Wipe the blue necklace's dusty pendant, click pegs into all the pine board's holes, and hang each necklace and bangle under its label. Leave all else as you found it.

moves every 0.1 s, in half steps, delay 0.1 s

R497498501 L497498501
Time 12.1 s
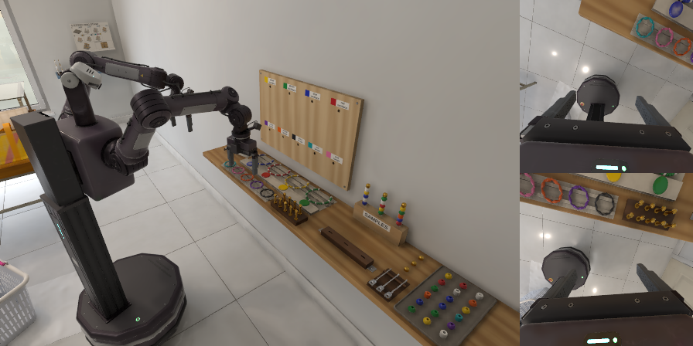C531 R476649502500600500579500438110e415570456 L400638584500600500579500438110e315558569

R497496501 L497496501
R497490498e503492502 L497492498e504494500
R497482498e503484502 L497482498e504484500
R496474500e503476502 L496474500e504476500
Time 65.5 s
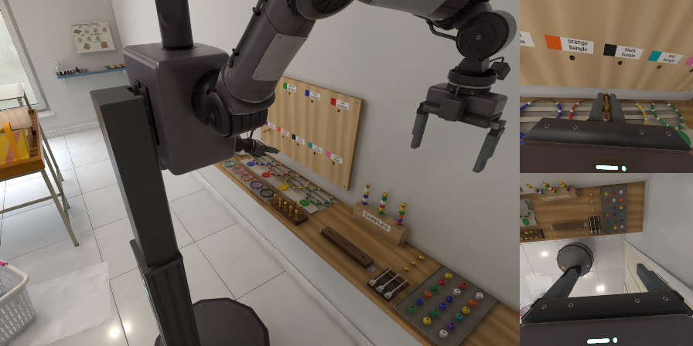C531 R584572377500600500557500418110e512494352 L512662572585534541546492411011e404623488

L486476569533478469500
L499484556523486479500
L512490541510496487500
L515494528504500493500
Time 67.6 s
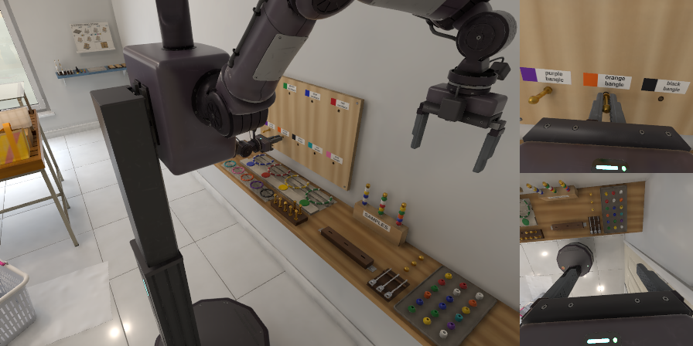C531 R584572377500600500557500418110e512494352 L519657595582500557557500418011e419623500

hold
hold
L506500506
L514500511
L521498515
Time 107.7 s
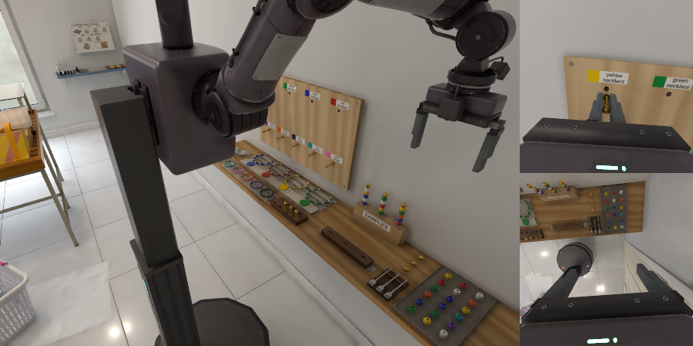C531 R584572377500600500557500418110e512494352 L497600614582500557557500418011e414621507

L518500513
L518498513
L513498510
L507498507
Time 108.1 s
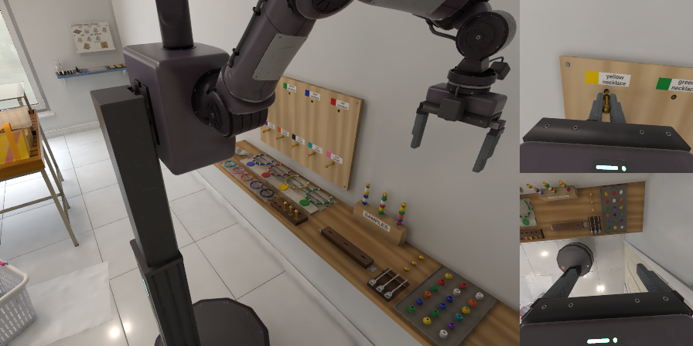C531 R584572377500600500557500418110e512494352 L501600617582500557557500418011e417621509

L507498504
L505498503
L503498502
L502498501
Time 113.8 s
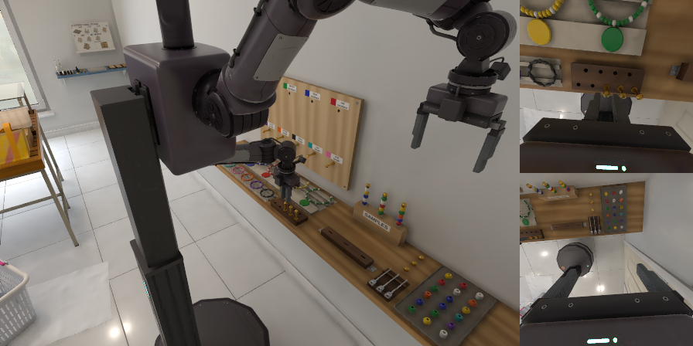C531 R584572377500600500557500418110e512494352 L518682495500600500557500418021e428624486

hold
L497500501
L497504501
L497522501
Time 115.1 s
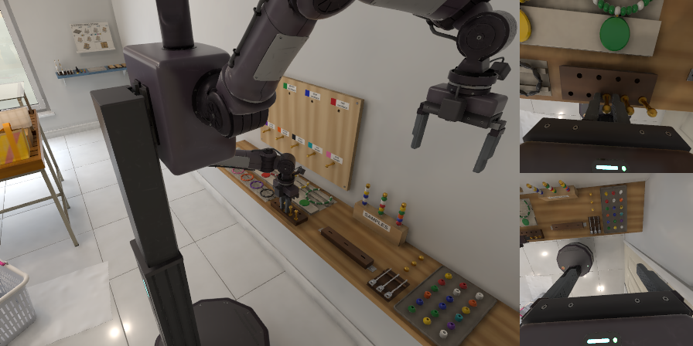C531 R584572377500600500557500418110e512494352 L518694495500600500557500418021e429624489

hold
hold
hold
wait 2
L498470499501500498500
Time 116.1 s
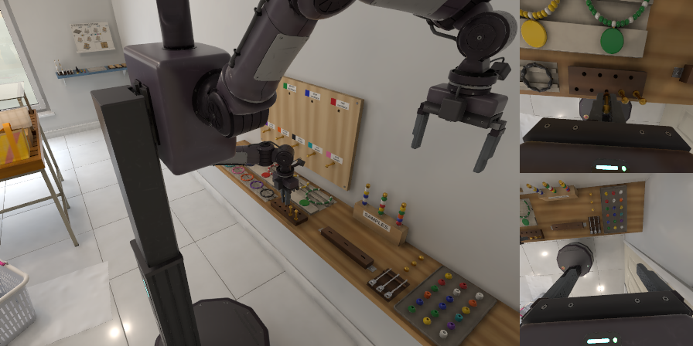C531 R585572377500600500557500418110e512494352 L519683496506600502556498417011e425624488

L495408580509504463500
L496414594513504461500
L497416597515502460500
L497416597517502461500e480498487
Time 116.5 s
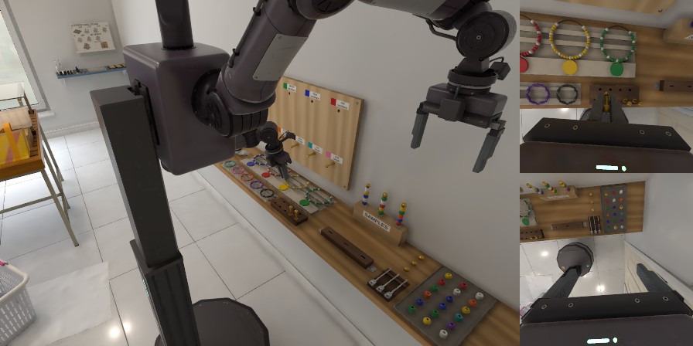C531 R584572377500600500557500418110e512494352 L519662512534594508551489415011e415625484

L494414597520500460500e485498491
L491414598524500461500e484500495
L491412598527498460500
L491412598528496459500
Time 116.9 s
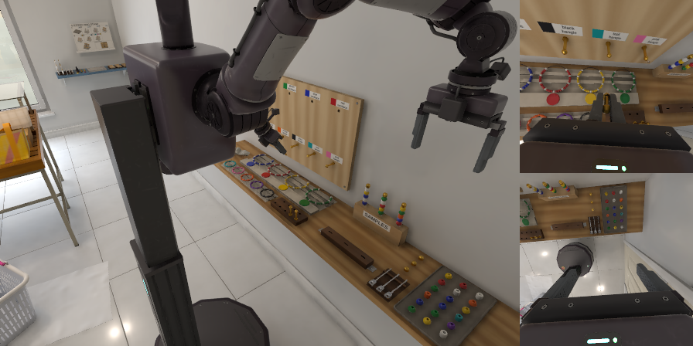C531 R584572377500600500557500418110e512494352 L518643534560577520546487412011e411624480

L488410599529494457500
L487408598532492456500
L487410593534492457500e488498504
L487416586532488459500
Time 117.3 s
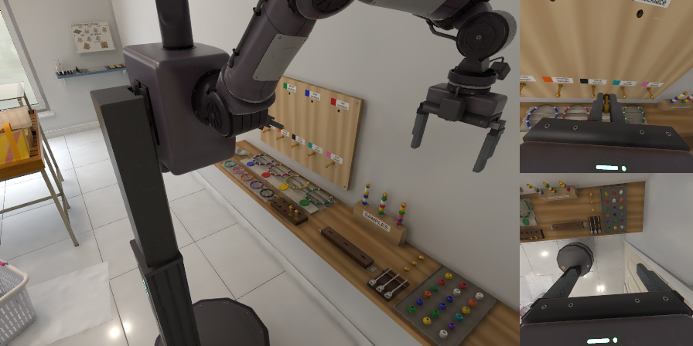C531 R584572377500600500557500418110e512494352 L516623555579548538547492412011e406624484

L487422579530486462500
L490432569528486466500
L495444561525486471500
L504460550517490480500
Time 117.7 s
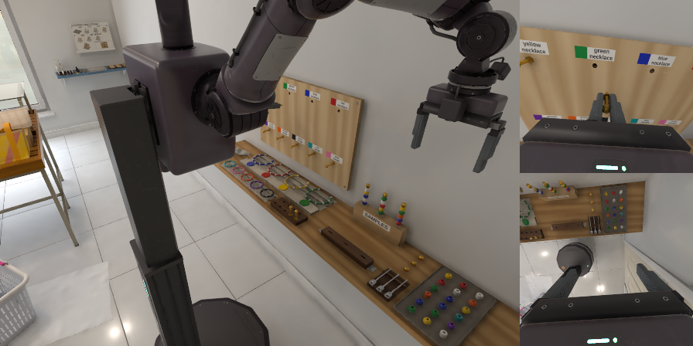C531 R584572377500600500557500418110e513494352 L514606573584514552553498415011e407624484

L514474539509496489500
L516486527503500495500
L514494516502500497500
L506498506
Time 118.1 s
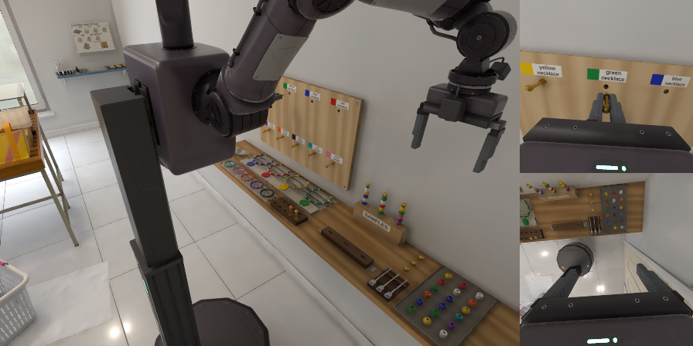C531 R585572377500600500557500418110e512494352 L517600582582500557557500418011e412624488

L499500502
hold
hold
hold
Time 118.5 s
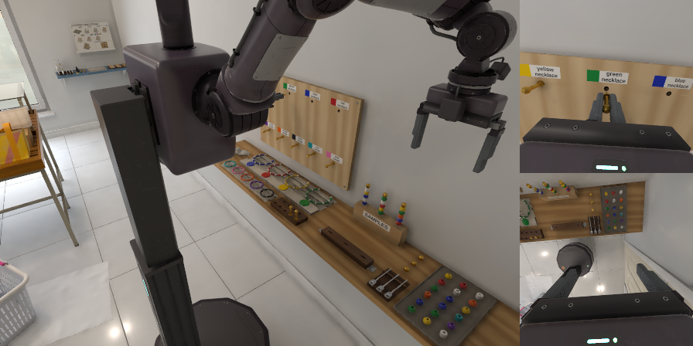C531 R584572377500600500557500418110e512494352 L518600583582500557557500418011e413624489

hold
hold
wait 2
L505500508
L515500514
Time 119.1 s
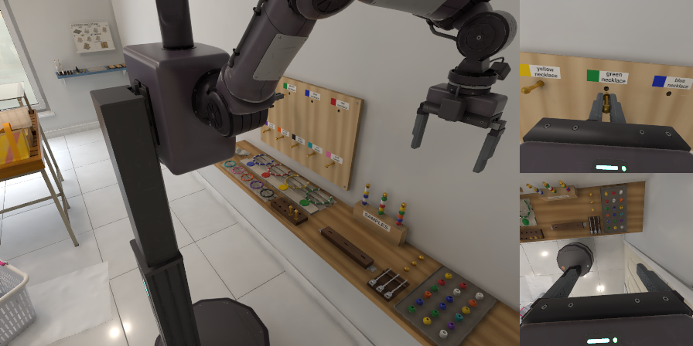C531 R584572377500600500557500418110e512494352 L518600583582500557557500418011e413624489

L517500515
L513498513
L508498510
L505498508
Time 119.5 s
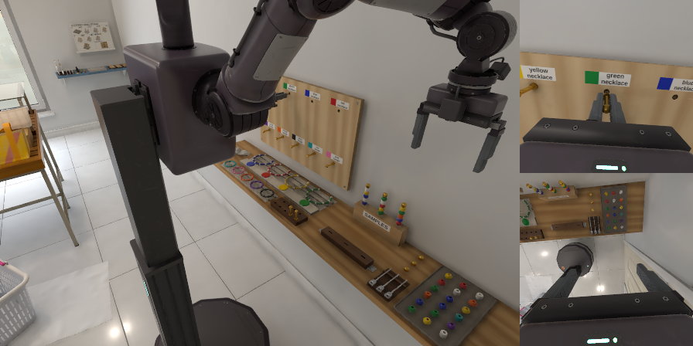C531 R585572377500600500557500418110e512494352 L523600586582500557557500418011e417624492

L504500505
L502498504
hold
hold
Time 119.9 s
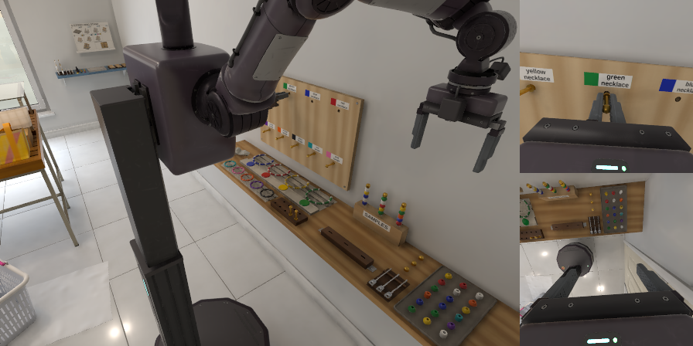C531 R584572377500600500557500418110e512494352 L524600587582500557557500418011e418624494

hold
hold
L504500505
L512498512
L520498517
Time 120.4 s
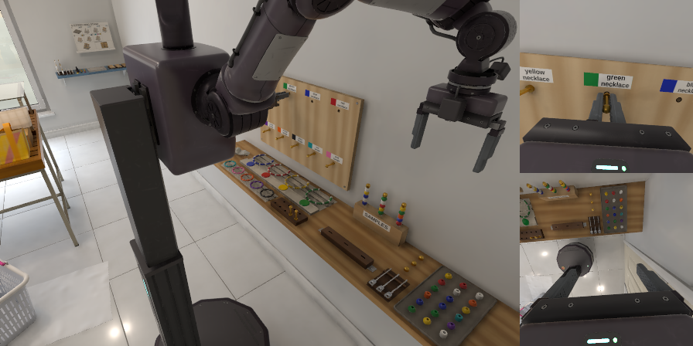C531 R584572377500600500557500418110e512494352 L525600588582500557557500418011e419624494

L523500519
L523500519
L520502517
hold
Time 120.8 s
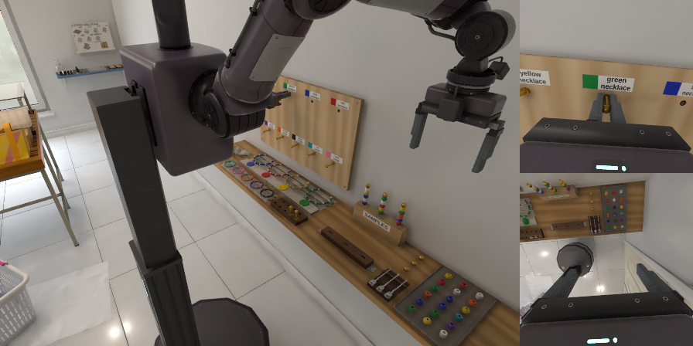C531 R583571376500600500557500418110e513494352 L527600589582500557557500418012e422624497

hold
L506502509
L496502500
L494502499
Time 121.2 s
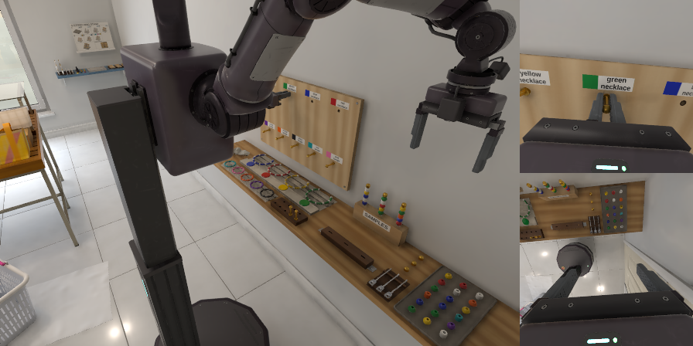C531 R584572377500600500557500418110e513494352 L527600589582499557557500418011e421624496

L495502497
hold
hold
L497500498499500502513
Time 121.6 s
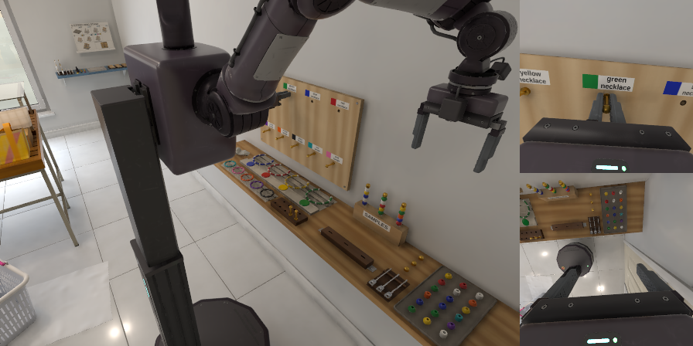C531 R585572377500600500557500418110e513494352 L527600589582499557557500418011e420624496

hold
hold
hold
hold
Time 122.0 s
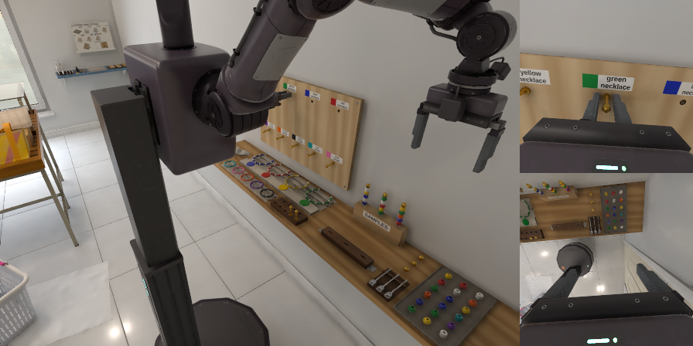C531 R584572377500600500557500418110e512494352 L526600589582500557557500418024e420624495

hold
L492500497
L471500482
L449504461497502501497
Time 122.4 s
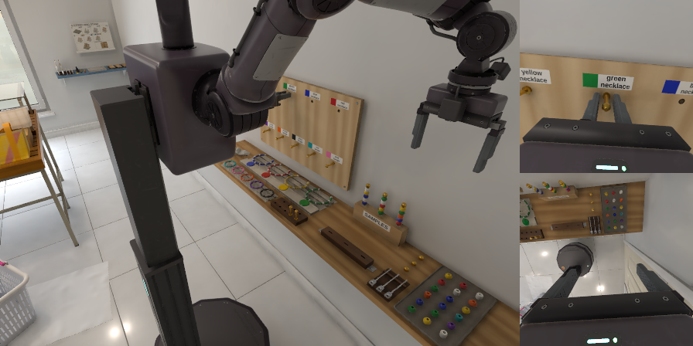C531 R585572377500600500557500418110e512494352 L525600588582500557557500418024e420624495

L445526433488504512500
L453550412478506524500
L481570401470508533500
L506584403464510539500
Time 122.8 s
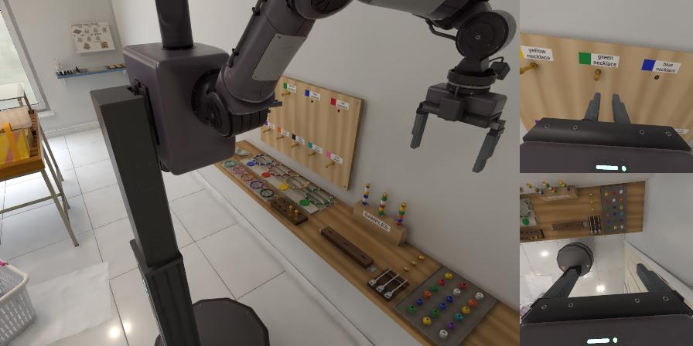C531 R584572377500600500557500418110e512494352 L515608572583517553554498416021e408624485

L518590403465510542500e506500478
L516590402467510538500
L513588400468510537500
L508584399469510535500
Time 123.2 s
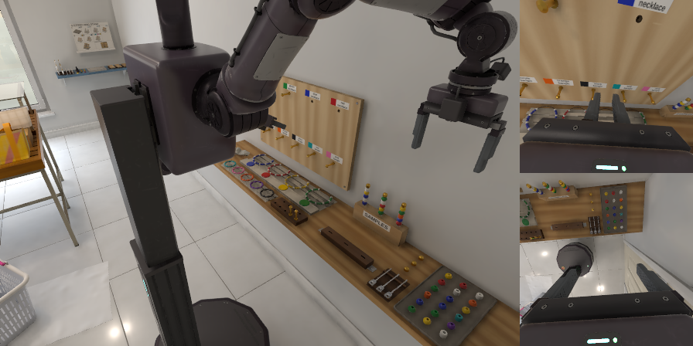C531 R585572377500600500557500418110e513494352 L519628550576553538550491414021e407624478

L507582398470510533500
L509582398473510533500
L511580399477510533500
L509580402478508536500
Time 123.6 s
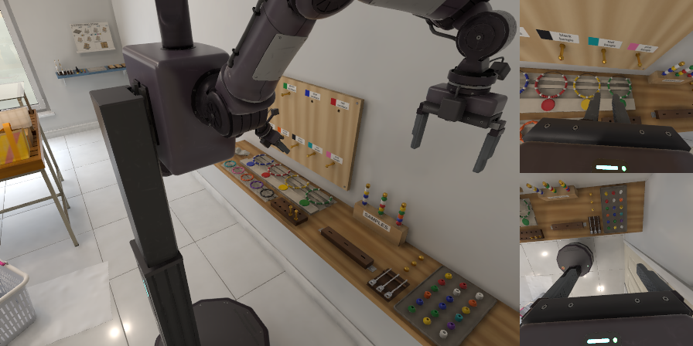C531 R584572377500600500557500418110e512494352 L521646527561577519547485413021e409624476

L506578403478506536500
L505574404480504537500
L503568412484502537500
L501562418487500537500
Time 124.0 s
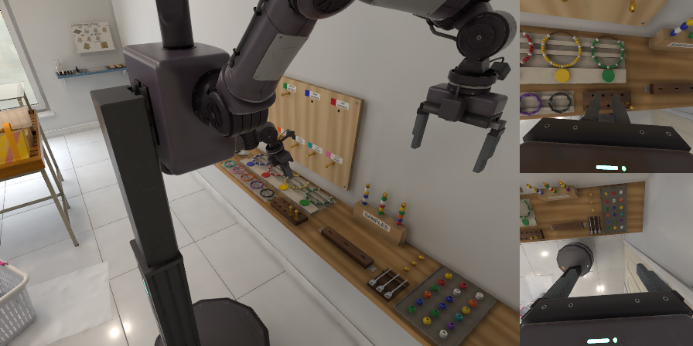C531 R585572377500600500557500418110e513494352 L523664505537593504548485413021e415624481

L499556429491496537500
L499548441494494536500
L496544460497492531500
L495540474501492524500
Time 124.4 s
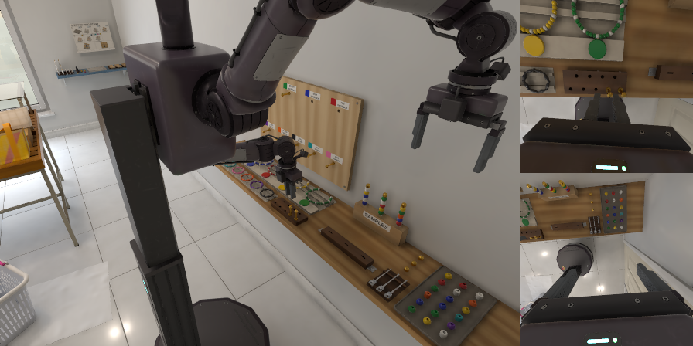C531 R585572377500600500557500418110e512494352 L523676491509600499554494416021e426624484

L494530487503494514500
L496520495500498504500
L496510500
hold
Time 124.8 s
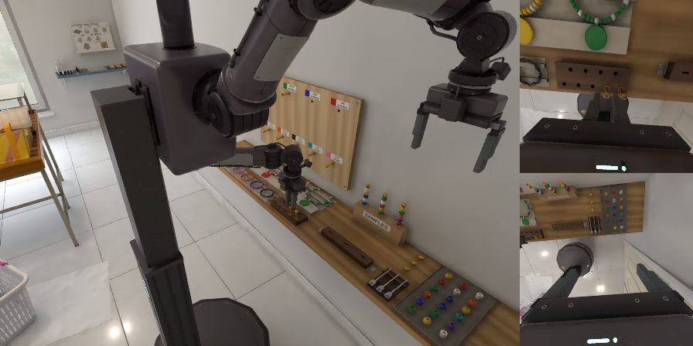C531 R584572377500600500557500418110e512493352 L523682488500600500557500418021e432624486

hold
L500498500
L500502500
L500522500
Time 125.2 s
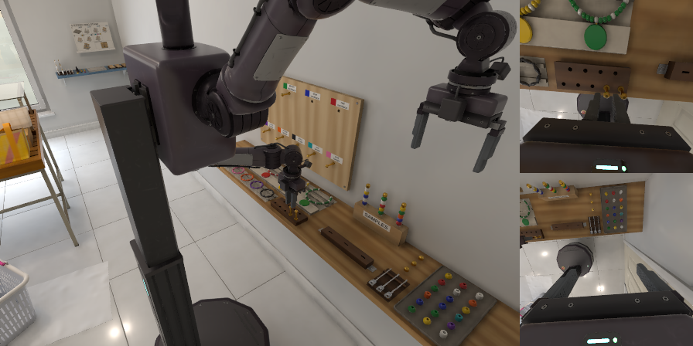C531 R584572377500600500557500418110e512493352 L523683488500600500557500418021e432624485

L497544501
L497550501
L497544501
L498526499
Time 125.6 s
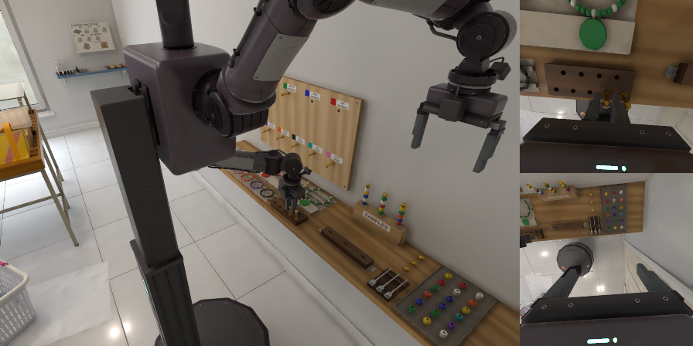C531 R584572377500600500557500418110e512493352 L523692488500600500557500418021e433623486

hold
hold
L497498501501500498479
hold
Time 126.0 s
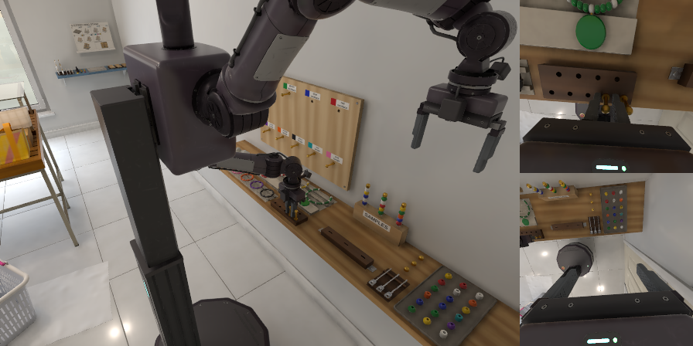C531 R584572377500600500557500418110e512493352 L523694488500600500557500418021e434623486

L497500501500500500500
hold
hold
hold
L497472501
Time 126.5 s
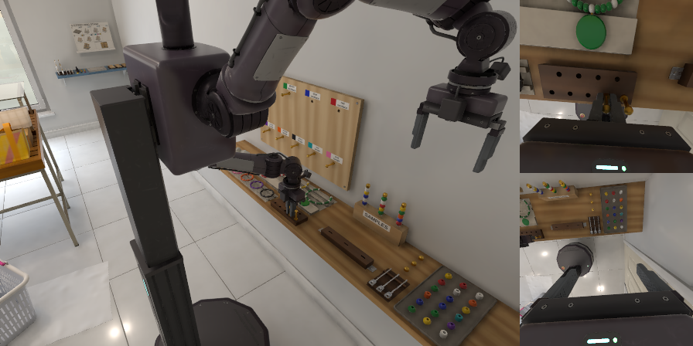C531 R584572377500600500557500418110e512493352 L523694488500600500557500418012e433623486

L500442504501500494500
L504416512501506479500
L507400523500510465500
L513396543502510454500
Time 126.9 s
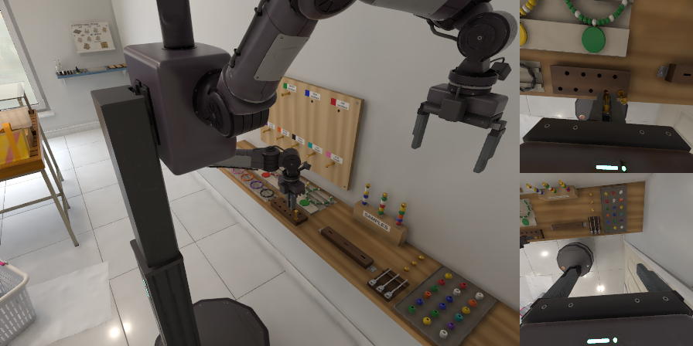C531 R585572377500600500557500418110e512493352 L524683489507600501555496417011e429624486

L516396562508510449500
L518398574513506445500
L518400582516504444500e453498485
L518400582519502443500e458498493
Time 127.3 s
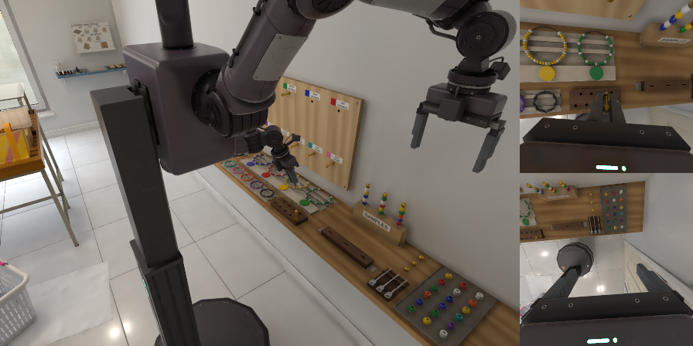C531 R584572377500600500557500418110e512493352 L528660501544590504545482412011e415625483

L516398580520498444500e460496504
L512396583526494446500e459494517
L511394585530490448500
L509396581531486451500
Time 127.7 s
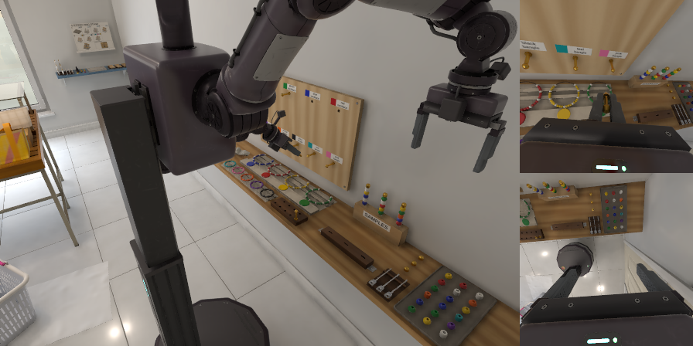C531 R584572377500600500557500418110e512494352 L532637519576562517537480409011e406624483

L505398579533482454500
L501404574534478460500
L501412567535476465500
L504426559535474474500
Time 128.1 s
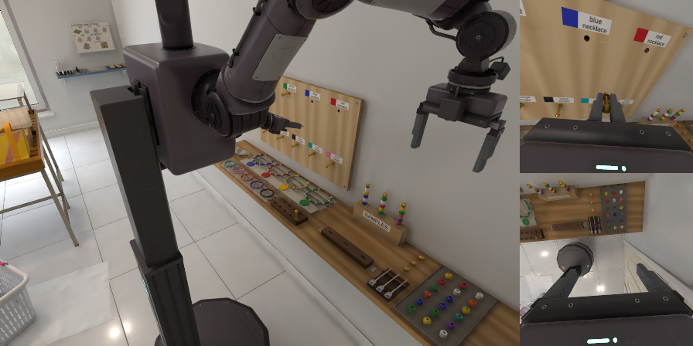C531 R584572377500600500557500418110e513494352 L534615537588527539543489410011e402623487

L505440553529474483500
L513458543519484488500
L518474535511494490500
L518486525
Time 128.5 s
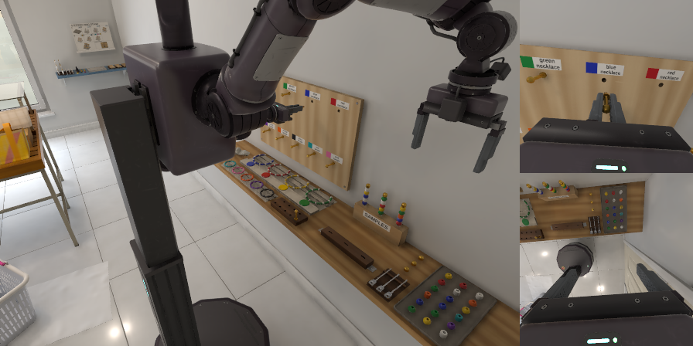C531 R585572377500600500557500418110e512494352 L536602548582503557557500418011e409624487

L514494516
hold
L499498502
hold
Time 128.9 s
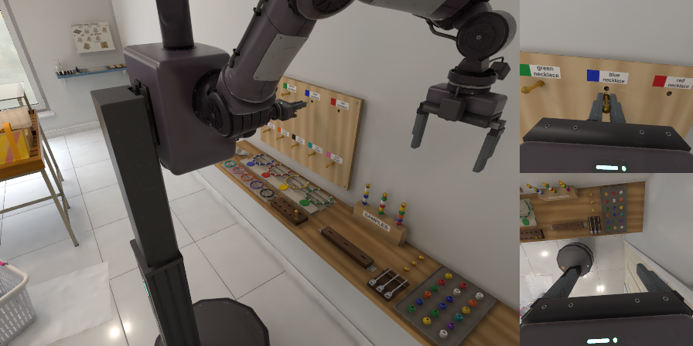C531 R584572377500600500557500418110e512494352 L540600552582500557557500418011e414625489

hold
L507500507
L516500512
L518498513
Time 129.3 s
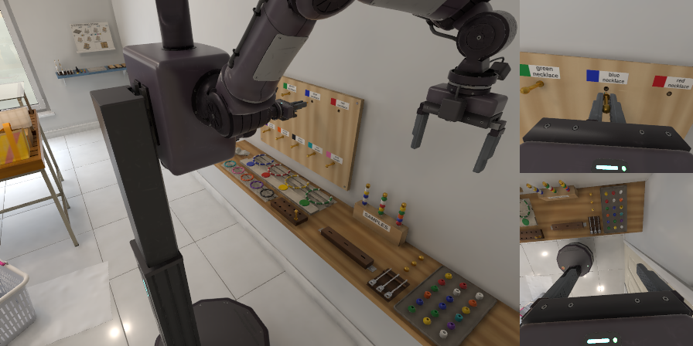C531 R584572377500600500557500418110e512494352 L540600553582500557557500418011e415625490

L514498511
L509498508
L504498505
L502498504
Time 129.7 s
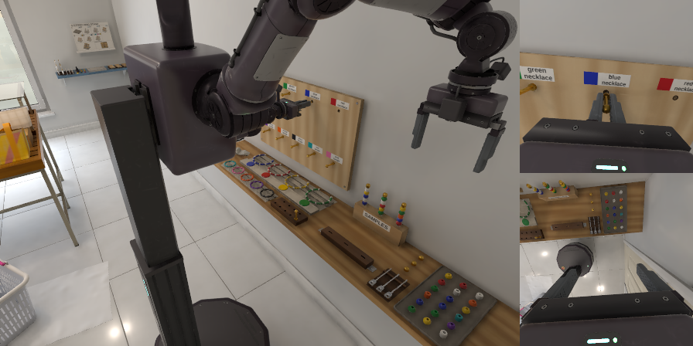C531 R585572377500600500557500418110e512494352 L545600555582500557557500418011e419625492

L502500504
L501500503
hold
hold
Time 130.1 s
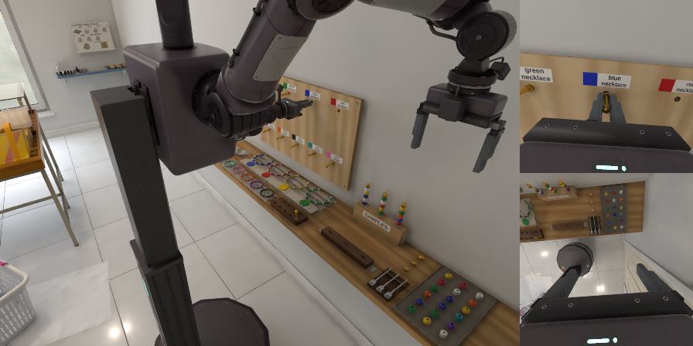C531 R584572377500600500557500418110e512494352 L546600556582500557557500418011e420625492

L506498506
L512498512
L518498516
L523498519
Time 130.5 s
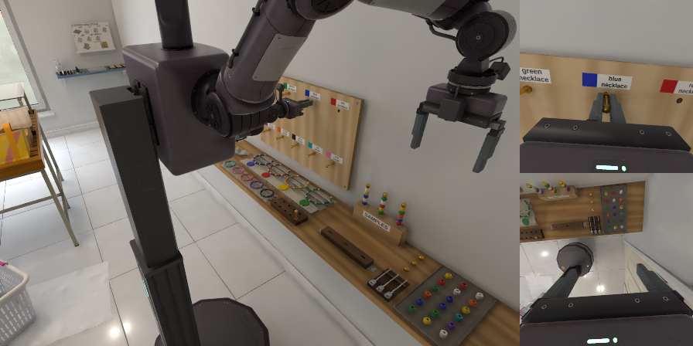C531 R584572377500600500557500418110e512494352 L547600557582501557557500418011e421624493

L523498519
L522500518
L521500520
L517500518
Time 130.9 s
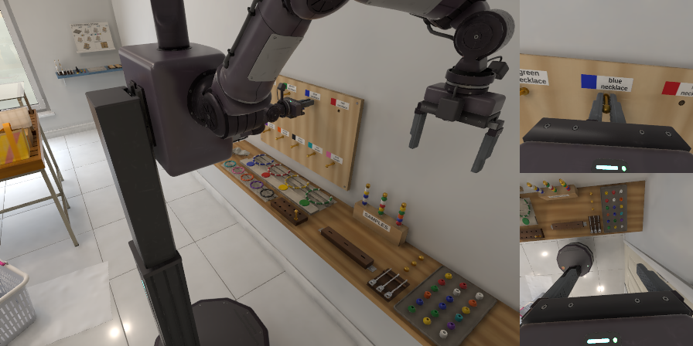C531 R583571376500600500557500418110e513494352 L548600558582500557557500418011e424624494

L506500509501500498500
L496500500
L494500499
hold
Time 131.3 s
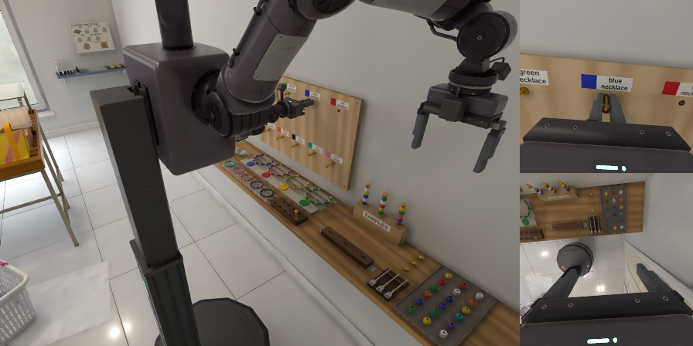C531 R585572377500600500557500418110e513494352 L548600558582499557557500418011e423624494

hold
L496500500
L496500500499500502513
hold
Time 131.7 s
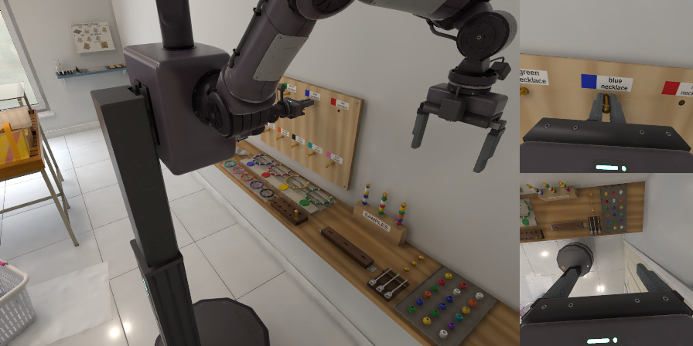C531 R585572377500600500557500418110e512494352 L548600558582499557557500418011e422624493

hold
hold
hold
hold
